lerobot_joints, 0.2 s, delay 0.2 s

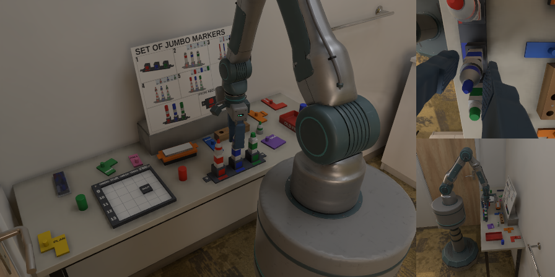R joints 17 33 129 0 19 103, 417 -121 105, -2 0 -100, 86 -51 -2, 36. Torso joints 251. Base. Camera -233 610 784, 60 -56 -57, -70 -72 -2
{"j1.pos": 17.3, "j2.pos": 32.5, "j3.pos": 129.1, "j4.pos": -0.2, "j5.pos": 19.1, "j6.pos": 103.3, "grip.pos": 40, "t1.pos": 251.1, "forward.pos": 0.0, "left.pos": 0.0, "turn_left.pos": 0.0}

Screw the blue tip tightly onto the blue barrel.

{"j1.pos": 15.5, "j2.pos": 32.2, "j3.pos": 129.9, "j4.pos": 0.8, "j5.pos": 18.4, "j6.pos": 53.2, "grip.pos": 40, "t1.pos": 251.1, "forward.pos": 0.0, "left.pos": -0.1, "turn_left.pos": 0.0}
